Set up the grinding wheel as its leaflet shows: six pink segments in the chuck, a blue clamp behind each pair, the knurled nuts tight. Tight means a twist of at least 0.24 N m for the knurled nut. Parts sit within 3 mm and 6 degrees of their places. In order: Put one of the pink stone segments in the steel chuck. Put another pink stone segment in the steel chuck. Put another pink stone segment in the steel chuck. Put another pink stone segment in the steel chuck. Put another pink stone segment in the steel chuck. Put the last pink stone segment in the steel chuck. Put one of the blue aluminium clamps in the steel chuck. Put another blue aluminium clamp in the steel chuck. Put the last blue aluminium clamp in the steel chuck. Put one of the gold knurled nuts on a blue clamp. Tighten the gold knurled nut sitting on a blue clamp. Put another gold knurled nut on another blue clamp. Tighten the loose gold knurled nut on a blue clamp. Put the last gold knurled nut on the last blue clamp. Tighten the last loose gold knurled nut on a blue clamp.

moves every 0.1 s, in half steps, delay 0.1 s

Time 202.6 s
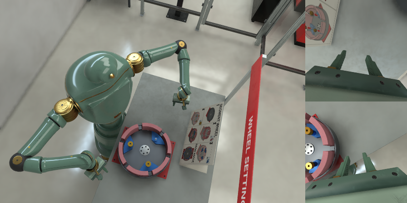C563 R449821288531593478441500419039e361761297 L569837413500600499400500509060e559763482

L548512592501442498500
L548514592500442500500
L548514592500442500500
L548514589503444499500
L547518586503446499500
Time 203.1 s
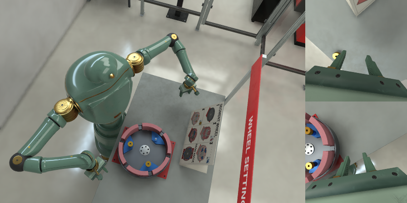C563 R449821288531593478441500419039e361761297 L582841439500600499411499454060e547766499

L542524582500450500500e475510521
L534528564500460500500e484510512
L522528539501474498500e496506503
L511518517501488498500
L502506505
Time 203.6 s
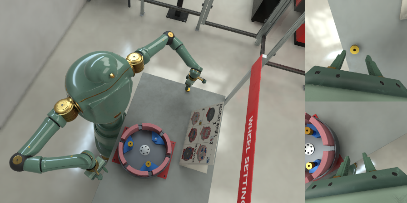C563 R449821288531593478441500419039e361761297 L592848458500600500437500422060e542768504

hold
hold
hold
hold
L501500498
L499500497
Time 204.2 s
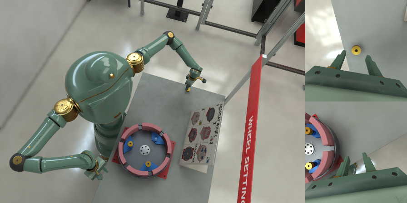C563 R449821288531593478441500419039e361761297 L592848458500600500438500421060e542768504

L499500497
hold
hold
L499516502
L499532502
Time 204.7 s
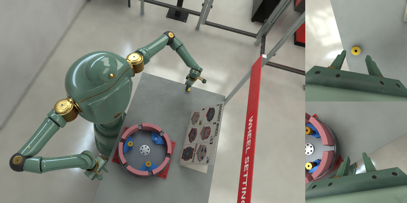C563 R449821288531593478441500419039e361761297 L593849458500600500438500421060e543768503

L499542502
L499546502
L500540500500500500500
L500532500
L498518499
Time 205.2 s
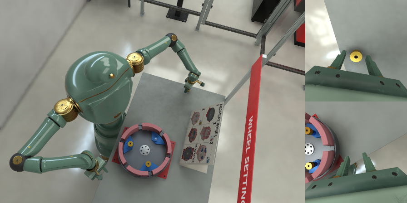C563 R449821288531593478441500419039e361761297 L592861458500600500438500421060e547767499

hold
hold
L499498502500500500460
L500500500500500500460
L500500500500500500460
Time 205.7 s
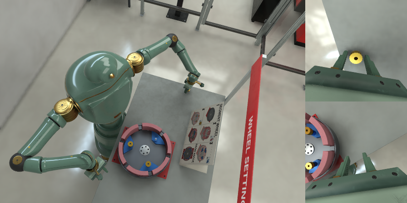C563 R449821288531593478441500419039e361761297 L592862458500600500438500421037e548767498

L500500500500500500490
L500500500500500500490
L500500500500500500490
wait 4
L496476495500498500500
L491450486500492500500
L478440465500480500500
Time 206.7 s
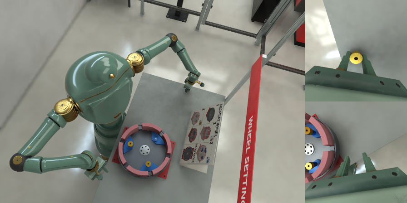C563 R449821288531593478441500419039e361761297 L592858457500600500440500420035e547767499

L463442442500470500500
L456452426500462500500
L450464419499458502500
L448472415499458502500
L449474414500456500500
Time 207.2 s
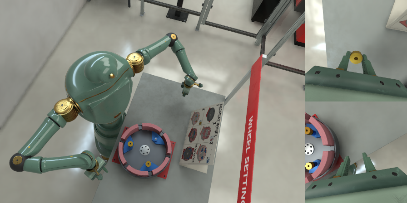C563 R449821288531593478441500419039e361761297 L581846439500600500469500405035e547766499

L448476415499456502500
L446476414499456502500
L446476414499456502500
L448476415500456500500
L448476415500454500500
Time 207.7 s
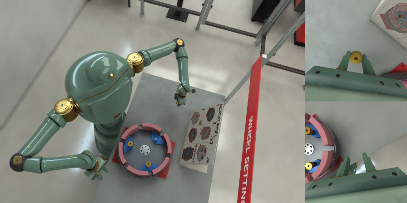C563 R449821288531593478441500419039e361761297 L566839415500600500511500401035e557764486

L446474414499454502500
L446474414499456502500
L448476415499456502500
L450476416497456501500
L448474415498454499500e513492407
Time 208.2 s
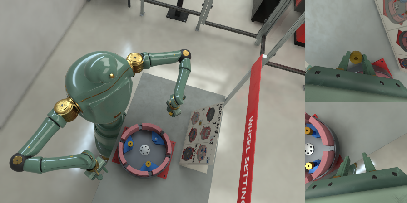C563 R449821288531593478441500419039e361761297 L552832391500600501552501414035e566763463

L446474414500454500500e507492402
L448476415499456502500e500498402
L448478415499456502500
L450480416498456499500
L449490421498458499500
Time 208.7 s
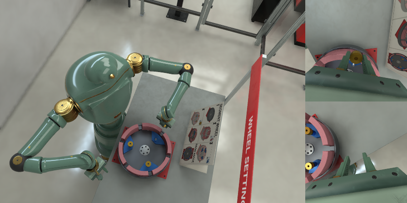C563 R449821288531593478441500419039e361761297 L538826367500600501583501444035e567762436

L455506428499462502500
L464528440497468501500
L475550457498476499500
L487556477498488499500
L496550491498496499500
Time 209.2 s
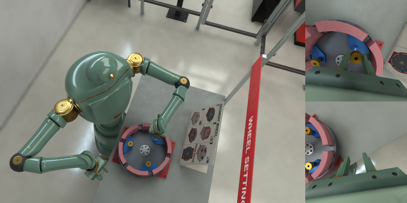C563 R449821288531593478441500419039e361761297 L527833351500600501596500471035e561768415

L500530500
hold
L501500503500500500500
hold
hold
hold
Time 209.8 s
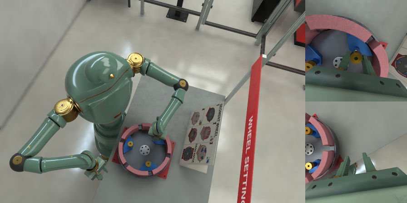C563 R449821288531593478441500419039e361761297 L527839350500600500596500472035e560773414

hold
L501498503
hold
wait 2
L499506502
L497516501501500503500
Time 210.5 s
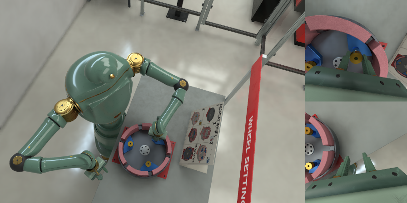C563 R449821288531593478441500419039e361761297 L527839350500600500596500472035e560773414

L497518501
L500514500500500500500
L500508500
hold
hold
